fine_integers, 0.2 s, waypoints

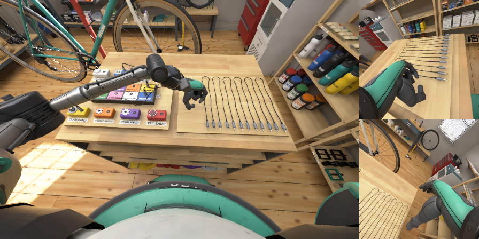R 573 -301 430, 0 0 -100, 100 0 0, 96, tips 15 -12 123, 21 106 124, 4 106 125, -13 107 122, -28 104 102. L 421 -48 84, -21 -21 -95, -63 78 -3, 10, tips 18 -29 106, 18 -65 108, 6 -43 74, -10 -40 66, -22 -39 60. Base. Head 3 53. Camera 121 4 472, 51 3 -86, 5 -100 -1
57259,-30059,43019,-22192,-22220,62,9600,1494,-1203,12306,2112,10564,12424,394,10633,12532,-1255,10668,12163,-2815,10436,10223,42150,-4847,8359,9489,-26985,1858,1008,1763,-2907,10646,1756,-6502,10755,598,-4327,7427,-988,-4019,6593,-2156,-3937,5951,0,0,0,507,9198

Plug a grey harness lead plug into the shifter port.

57236,-30034,43049,-22212,-22207,8,9600,1492,-1201,12307,2112,10562,12425,393,10631,12533,-1256,10666,12164,-2816,10434,10224,40365,-7776,4333,9973,-25953,1931,1066,1760,-2917,10645,1704,-6568,10725,594,-4329,7402,-990,-4020,6595,-2090,-3937,5789,-2,-6,-1,621,9068
